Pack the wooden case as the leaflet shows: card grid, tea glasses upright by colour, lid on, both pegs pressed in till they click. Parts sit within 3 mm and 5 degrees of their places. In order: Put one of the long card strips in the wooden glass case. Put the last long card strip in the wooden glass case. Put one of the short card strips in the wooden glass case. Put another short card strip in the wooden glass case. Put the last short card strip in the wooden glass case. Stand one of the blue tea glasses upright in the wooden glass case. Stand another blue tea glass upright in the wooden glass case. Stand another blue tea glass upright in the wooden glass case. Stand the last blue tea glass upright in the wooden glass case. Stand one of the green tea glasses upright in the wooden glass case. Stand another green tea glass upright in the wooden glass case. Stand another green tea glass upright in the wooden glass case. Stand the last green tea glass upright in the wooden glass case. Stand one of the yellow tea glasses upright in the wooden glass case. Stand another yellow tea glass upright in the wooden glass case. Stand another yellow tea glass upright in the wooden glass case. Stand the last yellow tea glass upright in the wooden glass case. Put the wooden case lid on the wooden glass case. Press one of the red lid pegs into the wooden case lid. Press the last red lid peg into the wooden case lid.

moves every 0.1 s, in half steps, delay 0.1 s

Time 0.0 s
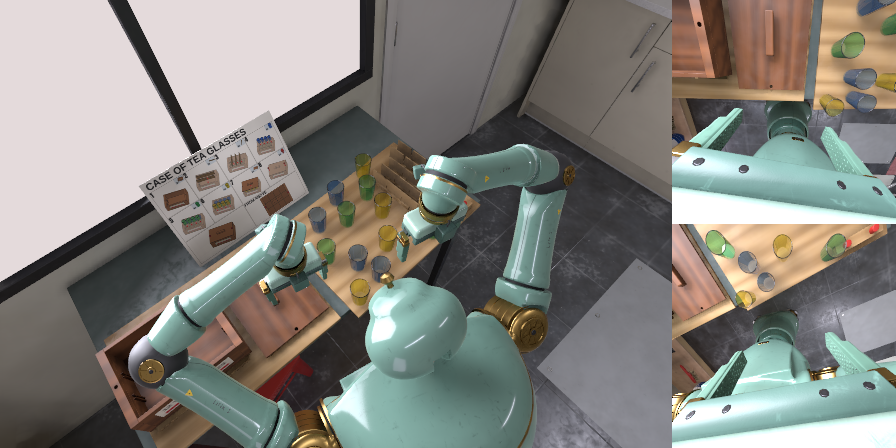C559 R543688345501600499589499546110e603663370 L475707332500600499589500545110e421672287

hold
R500494498 L500494498
R502480496e507478489 L502480496e505476490
R503466494502500500500e512458481 L503464494502500500500e510456483
R505452492e512448477 L505450494e512444479
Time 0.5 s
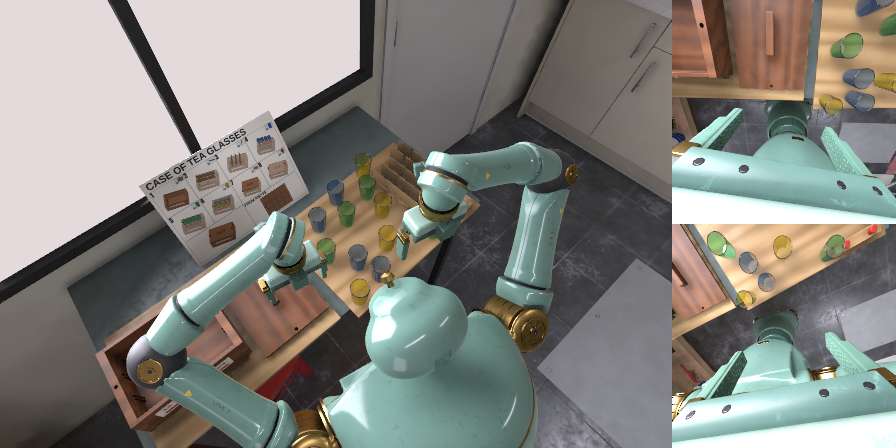C559 R542685345501600499589499546110e604661369 L474704332500600499589501545110e421670286

R503446494e511448475 L502446496e516444482
R500452502e508452479 L500452500e514450485
R500458502e508456485 L498458500e511454487
R500458500e508456485 L500460500e509454489
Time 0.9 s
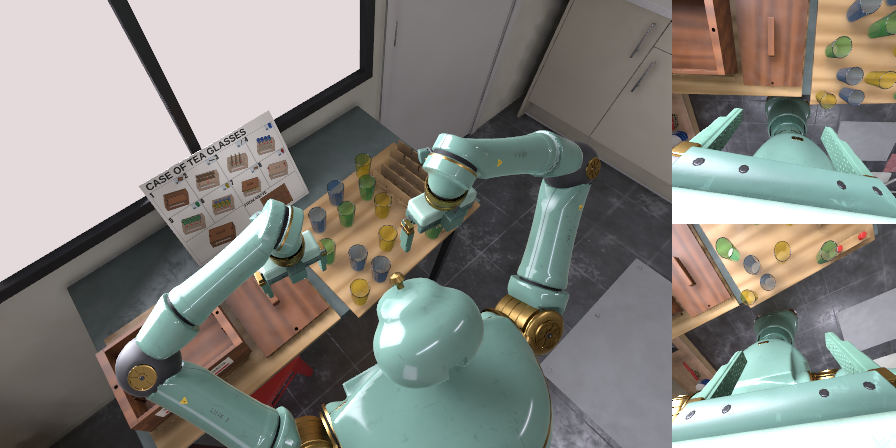C559 R543674344501600500589499546110e606650363 L475693331500600500589500545110e424658282

R500458498e506456485 L500458500e511454489
R498462500e505458487 L500462500e509456489
R498466502e505460488 L500466502e509460491
R498474504e507466493 L498474502e507464495
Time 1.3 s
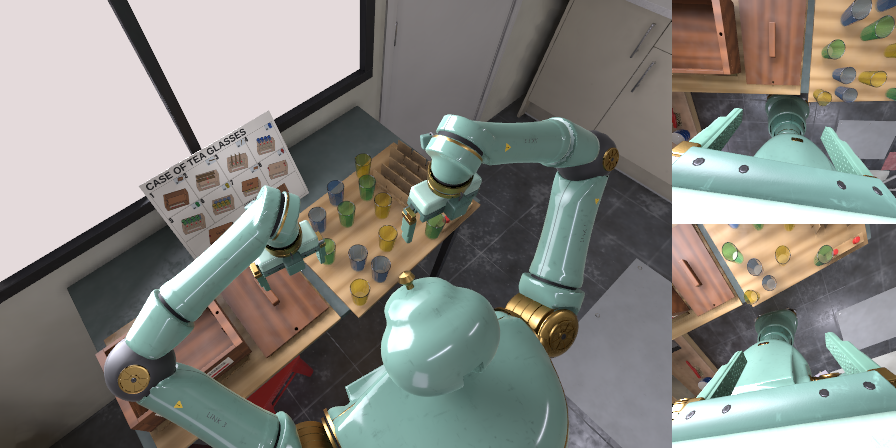C559 R543666344501600500589499546110e607640360 L475685331500600500589500545110e426648280

Re504480498 L500488502498500500500e502480498
R500498502498500500500 Le500494500
L500502502500500500500
L498498500
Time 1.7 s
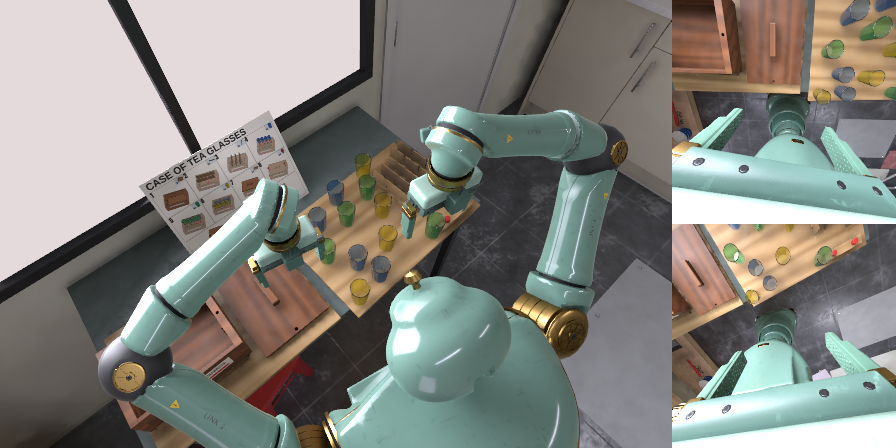C559 R543664345501600499589499546110e608636359 L475683332500600499589501545110e427643279

hold
hold
L502498498
L506502501500498498500
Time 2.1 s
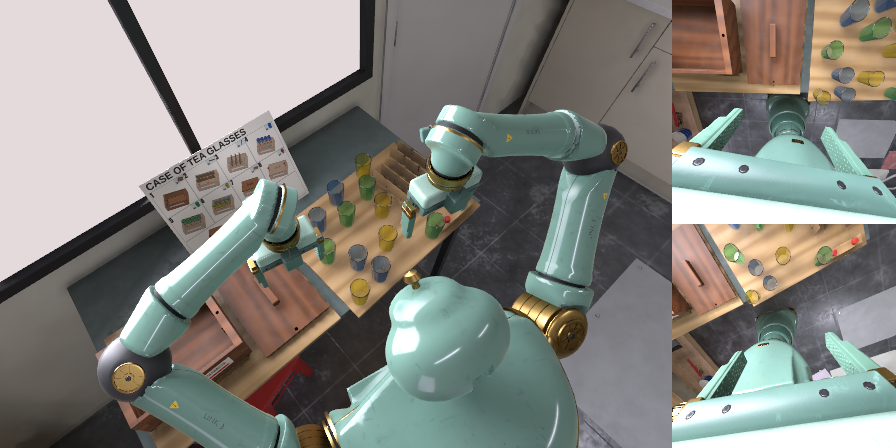C559 R543664345501600499589499546110e608636359 L474683331500600499589500545110e427643279

R500498498 L512504499499498494500e500502502
L516506498497496490500e500500498
L523508496497492488500e498502498
L530508497498490484500e496504500
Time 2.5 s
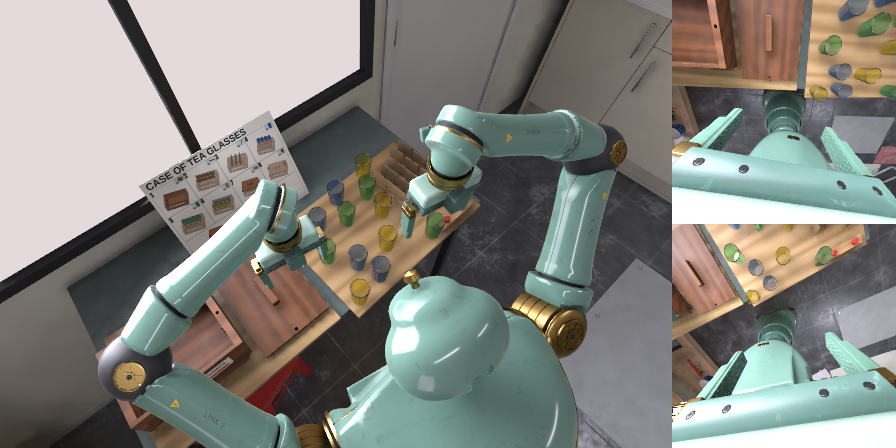C559 R542664345501600499589499546110e608636359 L477684332504600498588497547110e427643279

L539510496496488479500e496504500
L543510494493486475500e494506497
L551508493491482471500e494508499
L557504494489476467500e492510499
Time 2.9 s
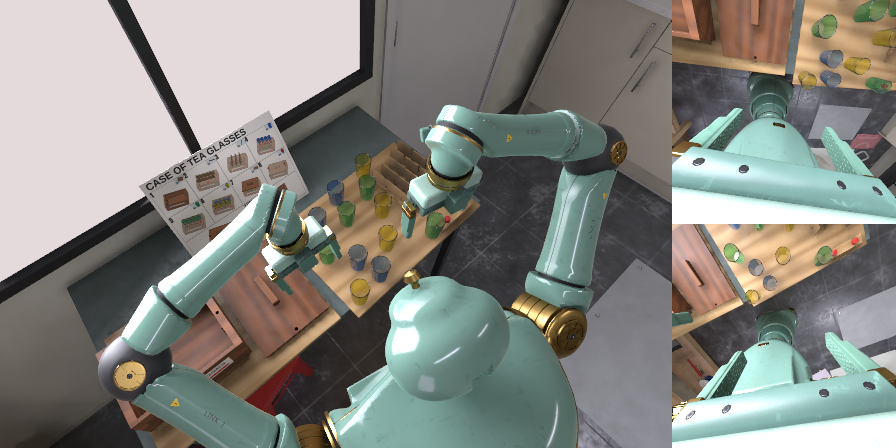C559 R542664345501600499589499546110e608636359 L486686331522597495581485557110e427644279

L563498493484472462500e492510499
L569492493480468458500e492510499
L573486498475462453500e492512499
L574476502469456450500e490514499
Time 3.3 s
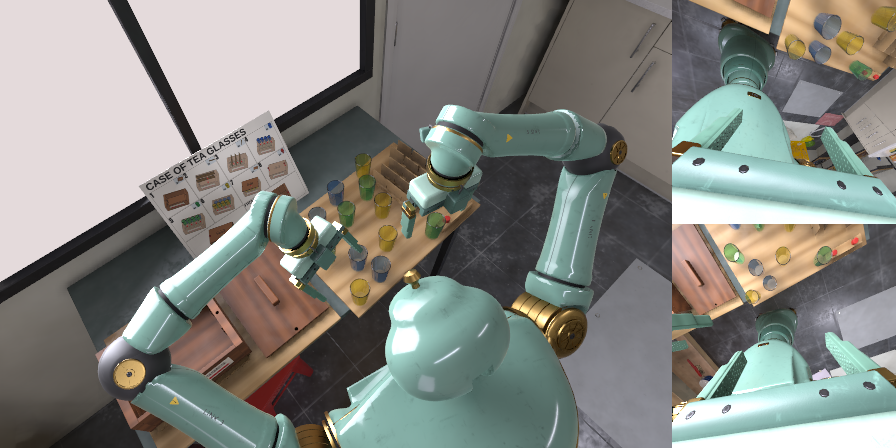C559 R542663345501600499589499546110e608636359 L501686330550586492559473576110e425646279

L574468508463450450500e490514499
L569458515455446447500e490514499
L559452528446440444500e490516499
L548450543438436443500e490516499
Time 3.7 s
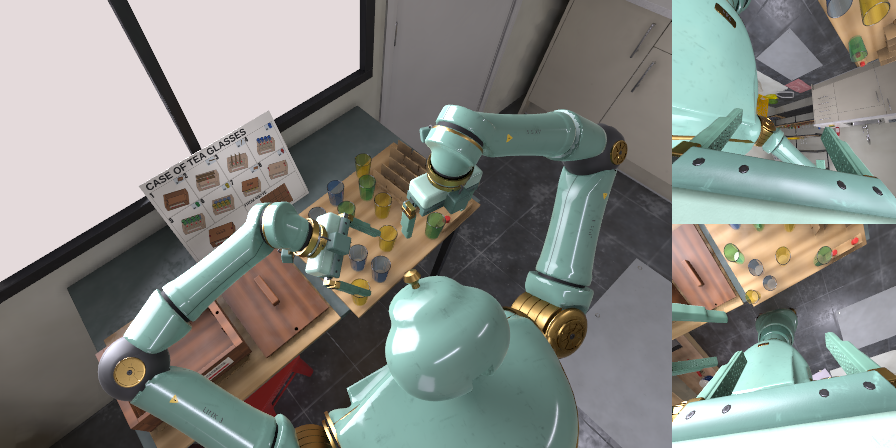C559 R543663345501600499589499546110e608636359 L516678332581559496516486598110e424648280

L532450556432434442500e488518499
L515454568426432442500e488520499
L498466580416428441500e488518497
L476480590412428442500
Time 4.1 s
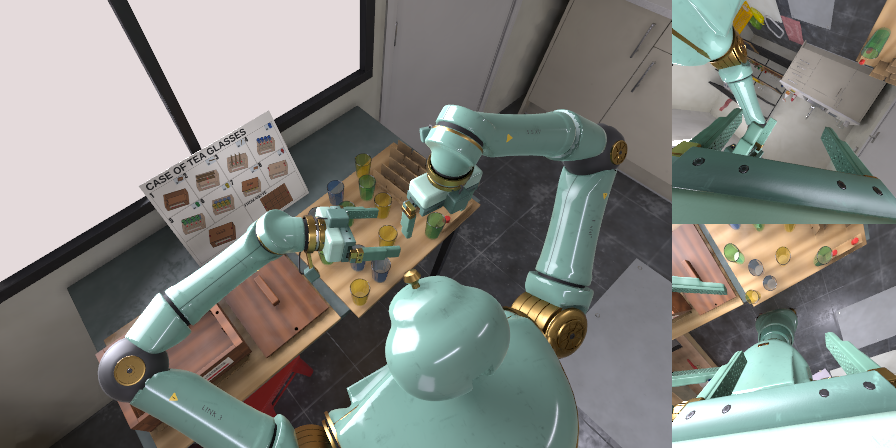C559 R542663345501600499589499546110e608636359 L522669344595528515475533591110e422651280

L456500594408426442500
L440522590404426441500
L425544583404424441500
L414562571404422441500
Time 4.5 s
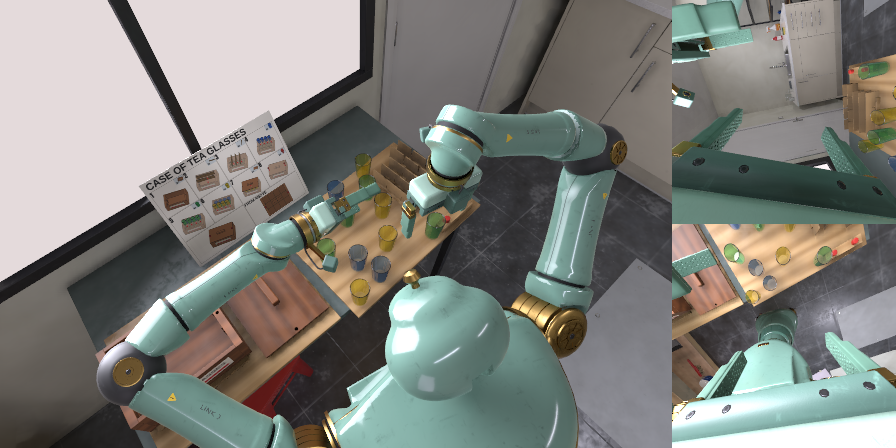C559 R542663345501600499589499546110e608636359 L511671366580513558473595515110e420654279

L403574562404420440500
L396576551408416440500e494512499
L392574537414414441500e496512502
L395568519422414443500e498510504
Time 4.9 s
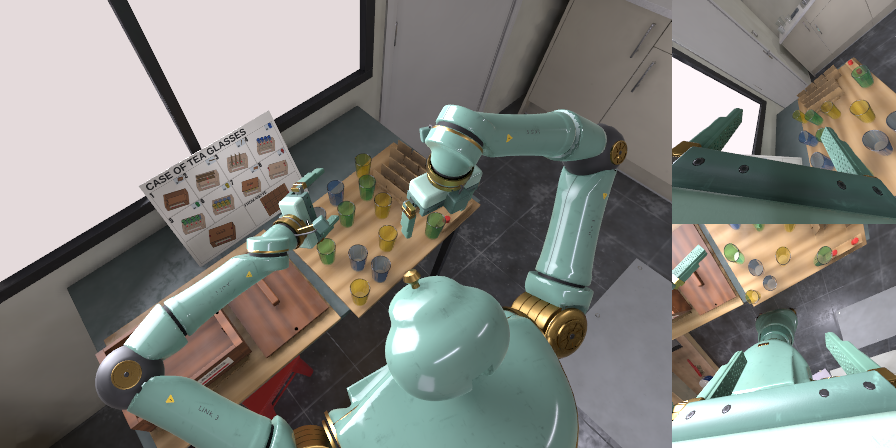C559 R542663345501600499589499546110e608636359 L490687378546536581530580448110e419657278

L405564500427416448500e501504506
L418562481433418453500e503500506
L429558464436420457500e503504508
L441554453440424463500e502500504
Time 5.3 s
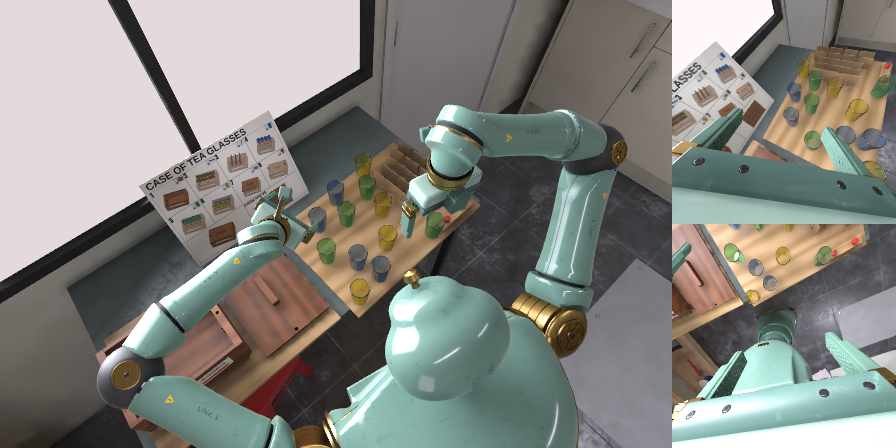C559 R542663345501600499589499546110e608636359 L470701377515567573585528456110e418658278

L452546445445430470500e503500506
L462536440448436474500e501504506
L471528437452442479500e501504506
L478522439456448483500e502500504
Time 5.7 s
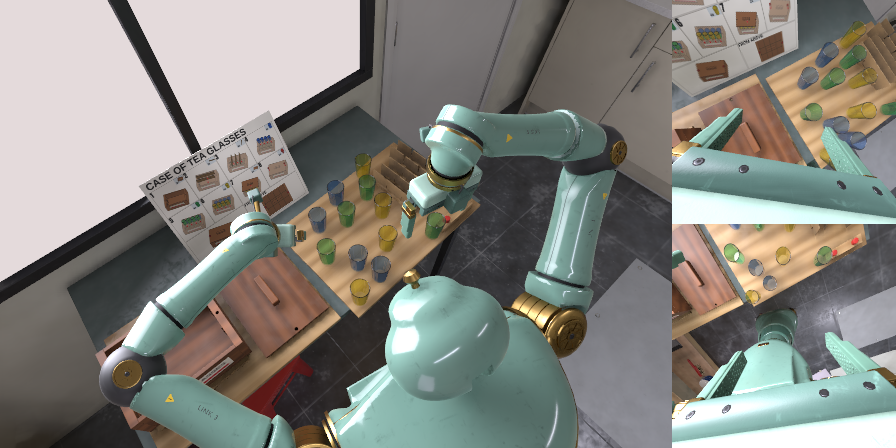C559 R542663345501600499589499546110e608636359 L461709366503587549600499495110e418660279

L484514442461454488500e503500506
L488506446465460492500e503500506
L489502453468468495500e502498502
L490500459472472495500e502502504
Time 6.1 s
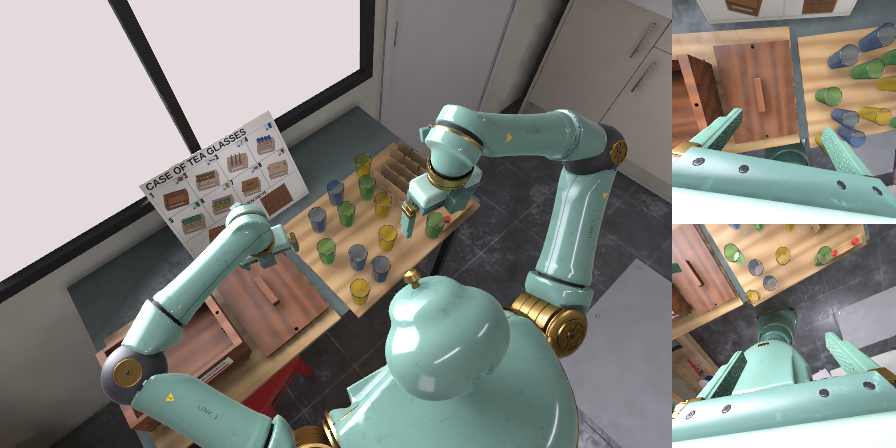C559 R542663345501600499589499546110e608636359 L457713352500598519593493535110e418660280

L494500463478476498500e502502504
L495498471482482498500e502498502
L496496477486486499500e500500500
L498496484490490499500e502502504
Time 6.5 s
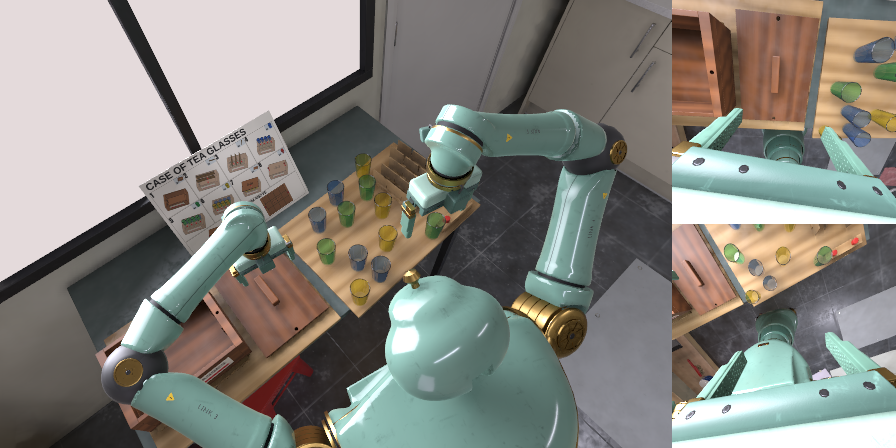C559 R542663345501600499589499546110e608636359 L455713345500600504586498550110e418660280

L499498490494494499500e502502504
hold
hold
hold
R519512510500502500500 L512510515500500500460
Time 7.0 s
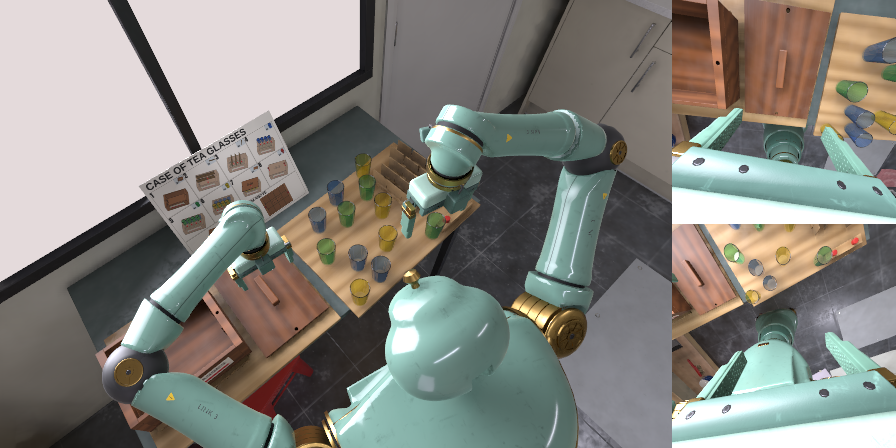C559 R542663345501600499589499546110e608636359 L455712343500600500584500554110e418660280

R536526522500508500500 L525520533500498500460
R553538536500518500500 L539530550500492500460
R562542541500528500500 L548538561500488500460
R564544539502532500500 L553542568500486500465
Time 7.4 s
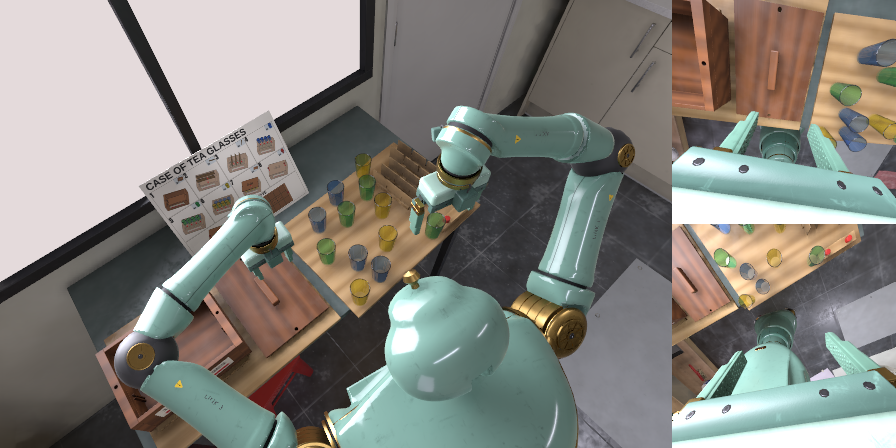C559 R549669350501600499592499539110e615640361 L460716350500600500583500556057e422662288

R562544537502534500500 L553544570500484500500
R562542539500536500500 L553546570502484500500
R562542539500536500500 L555546570502484500500
R562544539500536500500 L555548570502484500500
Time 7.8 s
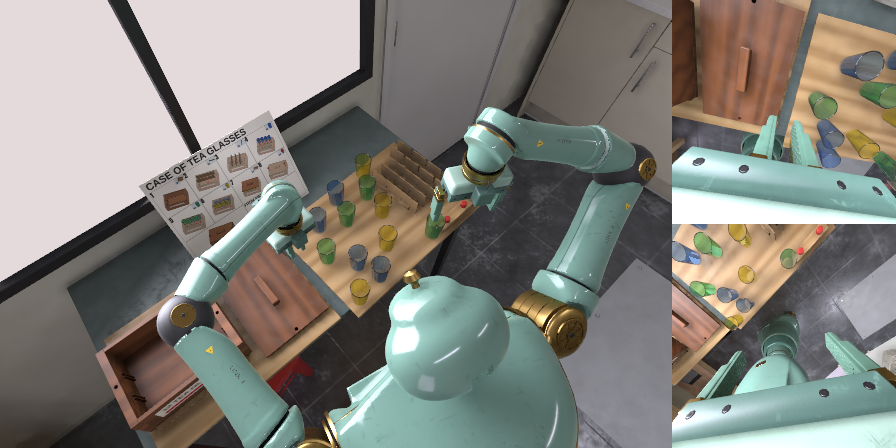C559 R563678359500600499599500514110e630651360 L471726365500600499576501565022e434666303

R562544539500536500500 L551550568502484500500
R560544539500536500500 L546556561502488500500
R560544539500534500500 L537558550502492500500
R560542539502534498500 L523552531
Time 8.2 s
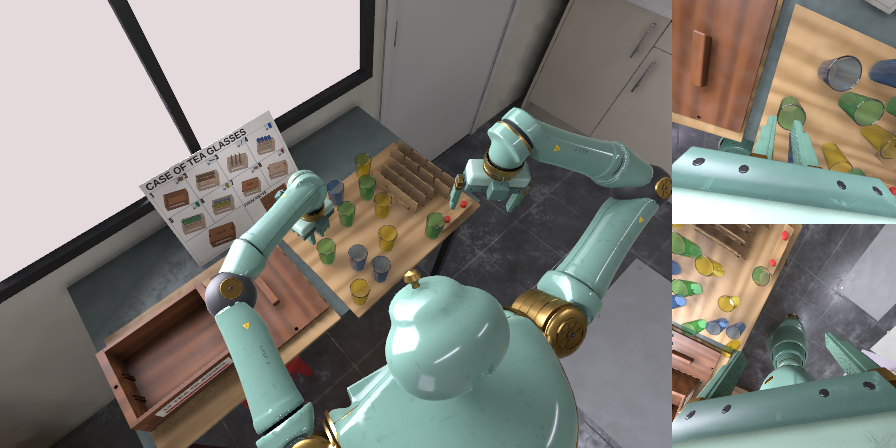C559 R577689367500600499599500486110e643662356 L483738380500600499568501573022e450675316

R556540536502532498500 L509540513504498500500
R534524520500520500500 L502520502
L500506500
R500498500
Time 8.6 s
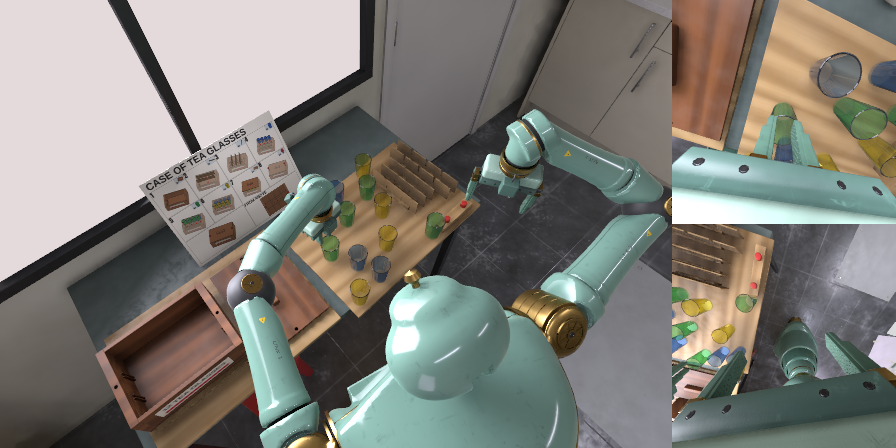C559 R588697375500600499594500465110e651671351 L486747384500600500567500575022e455681319

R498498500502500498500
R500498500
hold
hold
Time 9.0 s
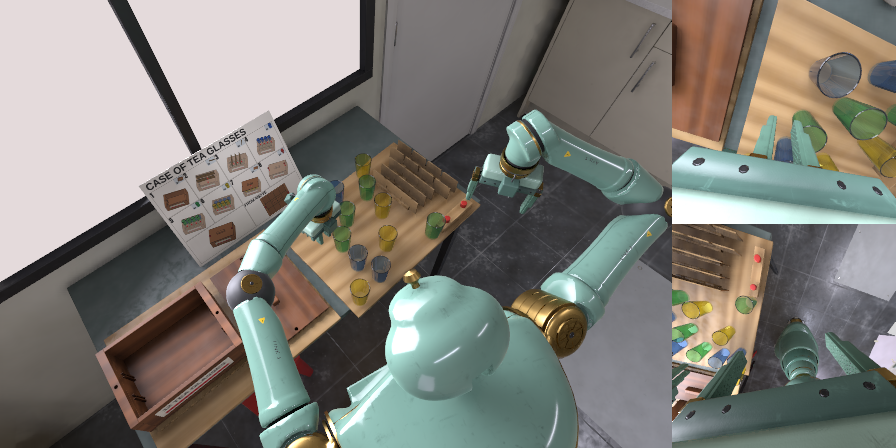C559 R588697375500600500594500465110e650670351 L486747384500600500567500575022e455681319

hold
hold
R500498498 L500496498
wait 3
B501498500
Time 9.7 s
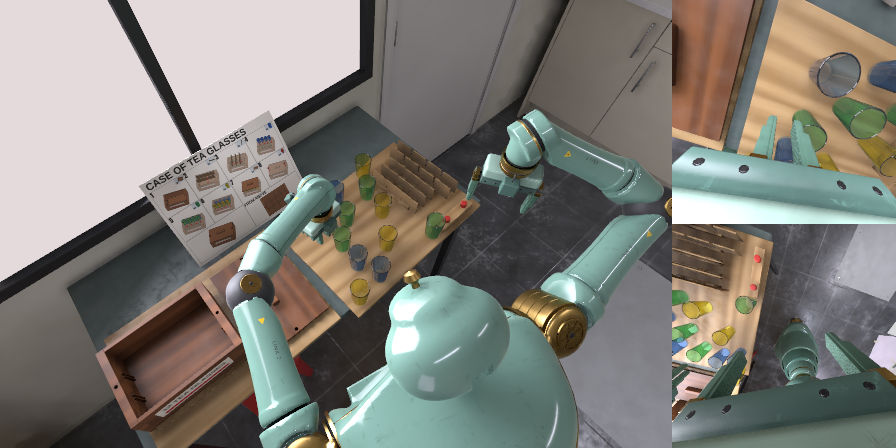C559 R588697375500600500594500465110e650670351 L486746384500600500567500575022e455680319

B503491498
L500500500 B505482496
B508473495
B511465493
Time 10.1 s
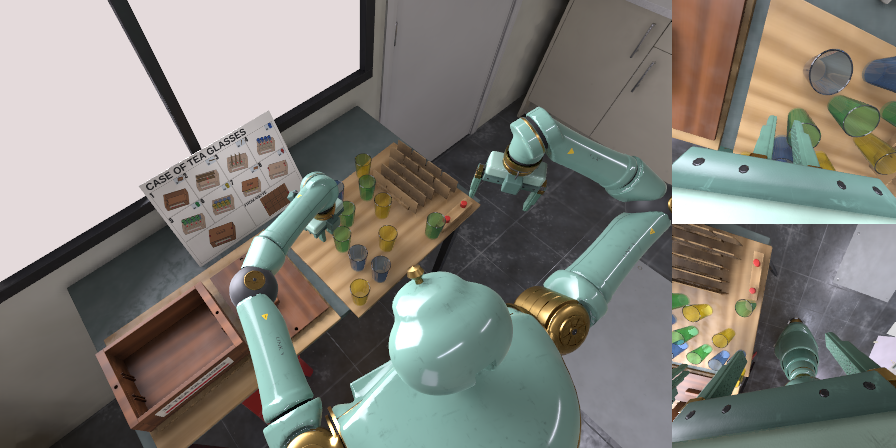C559 R591696377501600500593499464110e654670354 L489746387500600500567500574022e458681322

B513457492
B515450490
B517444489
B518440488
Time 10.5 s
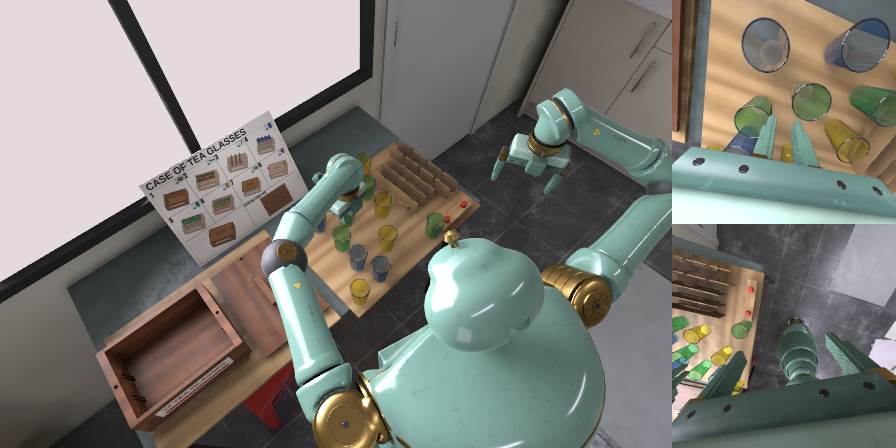C559 R608696389501600500593500462110e670670364 L506746402500600500569500572022e473681338

B518437488
B519436488
R500498498 B519437488
B518439488
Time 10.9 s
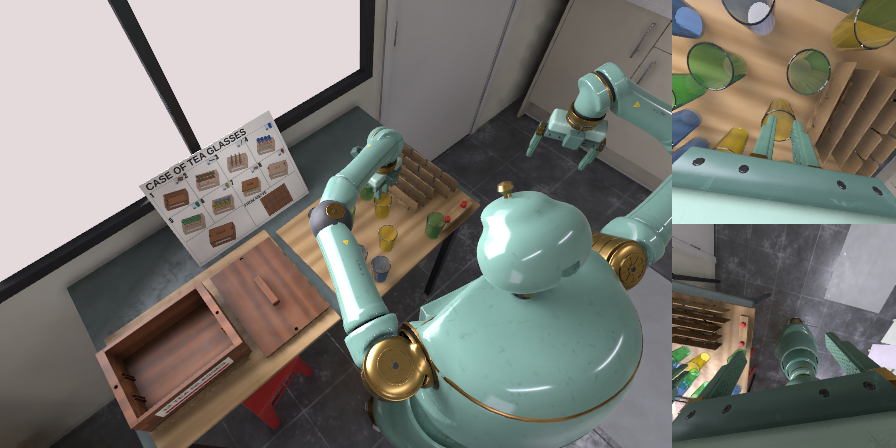C559 R634697406500600500591500459110e695670379 L533746423500600500572500570022e497681360

B517441488
B517445489
B515451491
B512458492
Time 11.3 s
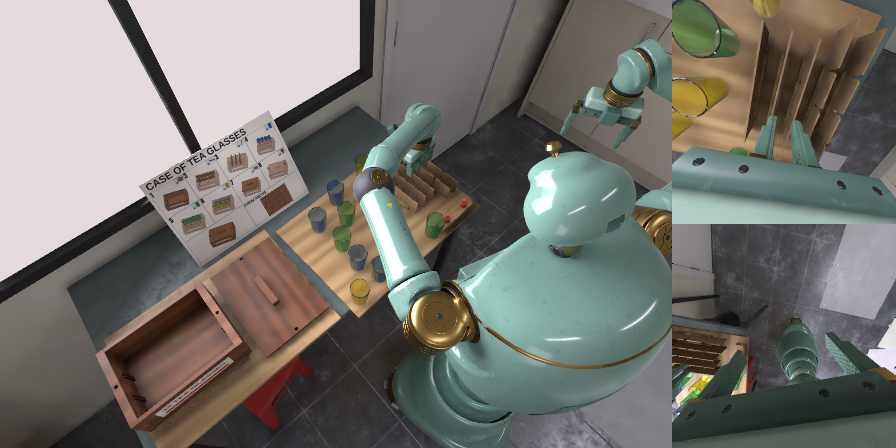C559 R659697422500600500590500456110e719670392 L558746442500600500574500567022e520681380

B510467493
B508476495
B505484497
hold
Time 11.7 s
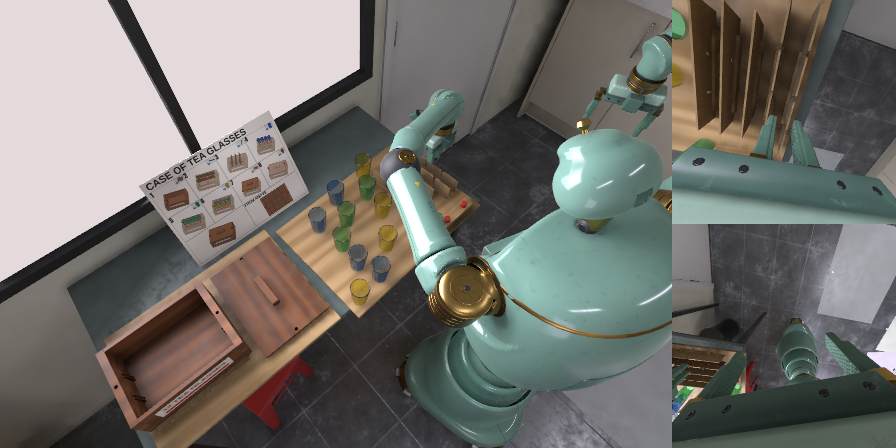C559 R674697431500600500589500454110e733670399 L574746452500600500575500566022e534681391

hold
hold
hold
hold
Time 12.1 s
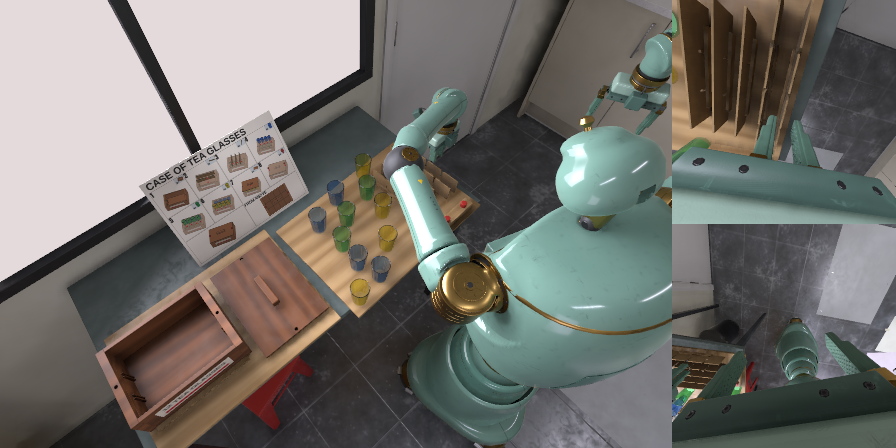C559 R675696431500600500589500454110e734670400 L575746453500600500575500566022e536681393

hold
hold
hold
hold
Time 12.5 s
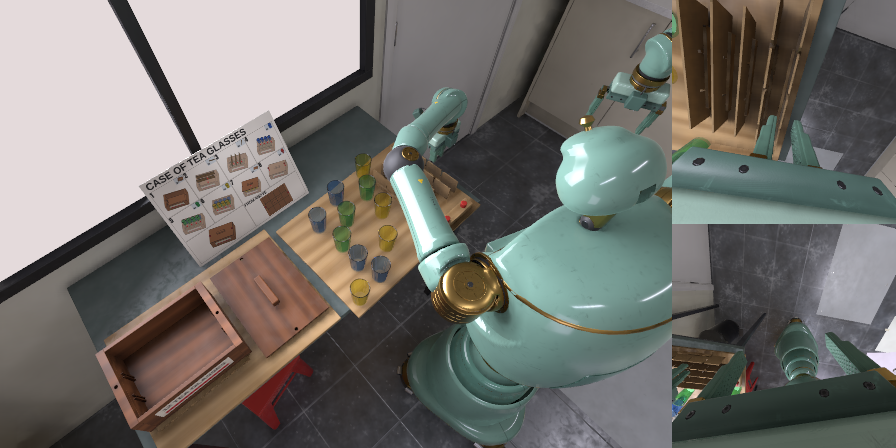C559 R675697431500600500589500453110e734670400 L575746453500600500576500566022e536681393

hold
hold
hold
L500522498
L502544496498500502500
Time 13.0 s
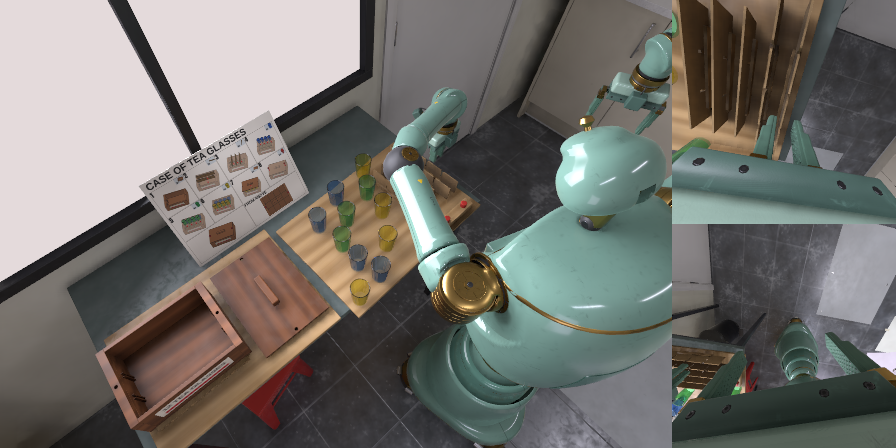C559 R675696431500600500589500454110e734670400 L575747453500600500575500566022e536681393

L502554496
L502552498
L500542496
L500530498
